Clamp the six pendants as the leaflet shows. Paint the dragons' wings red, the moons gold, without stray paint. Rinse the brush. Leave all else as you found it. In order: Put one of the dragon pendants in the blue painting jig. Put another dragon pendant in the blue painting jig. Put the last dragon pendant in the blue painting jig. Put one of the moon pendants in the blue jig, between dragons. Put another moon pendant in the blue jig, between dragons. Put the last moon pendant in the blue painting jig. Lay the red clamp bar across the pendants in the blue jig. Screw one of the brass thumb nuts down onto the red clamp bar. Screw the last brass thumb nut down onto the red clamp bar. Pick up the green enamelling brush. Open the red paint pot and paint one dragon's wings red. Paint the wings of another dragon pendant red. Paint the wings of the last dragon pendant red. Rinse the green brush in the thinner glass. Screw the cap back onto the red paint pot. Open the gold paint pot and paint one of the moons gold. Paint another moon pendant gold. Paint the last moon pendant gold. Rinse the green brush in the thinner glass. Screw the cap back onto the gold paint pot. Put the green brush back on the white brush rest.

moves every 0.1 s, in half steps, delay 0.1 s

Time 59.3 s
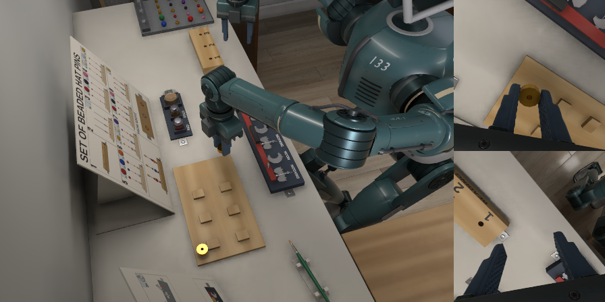C551 R503680509500600500597500477060e542639572 L492693416500600500562500421025e544625362

L536496607500458500500
L536500607501458498500e486478579
L535500609501458498500
L535500609502458501500
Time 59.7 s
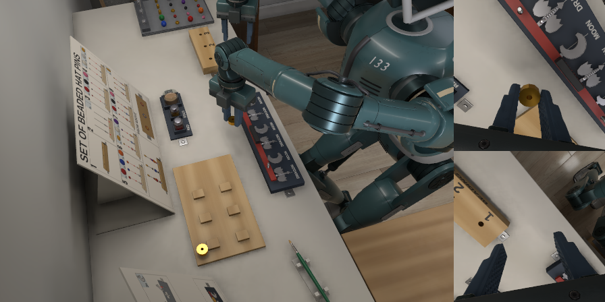C551 R503680510500600500597500477060e542639572 L499692438500600500582500443025e541620377

L534502607502460501500
L528512591500466500500
L524522570500472500500
L515518540502484501500
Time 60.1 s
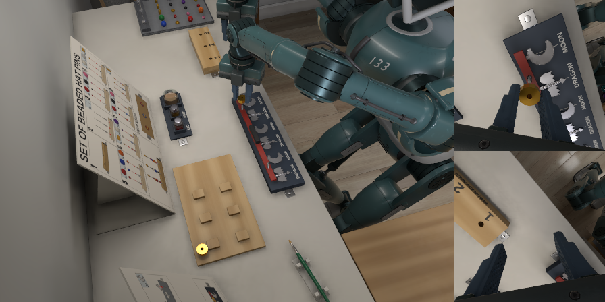C551 R503680510500600500597500477060e542639572 L505693459500600499595500467025e540618395

hold
hold
hold
L496500492500480500500
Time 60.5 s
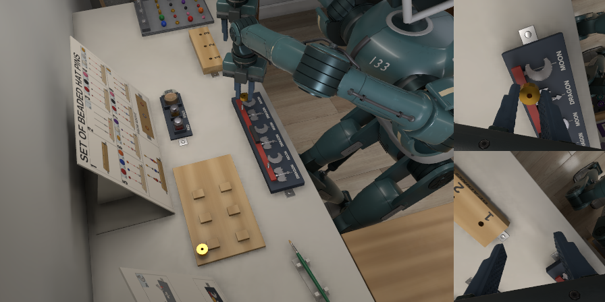C551 R503680509500600500597500477060e542639572 L506695463500600500596500472025e539619399

L494500486500458500500
L491502481500448500500
L493502483500452500500
L495502488500470500500
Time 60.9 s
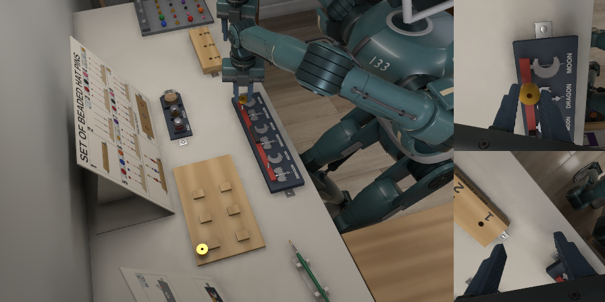C551 R503680510500600500597500477060e542639572 L505695460500600500600500500025e540617398

L499500496
hold
hold
L500502500
L500506500
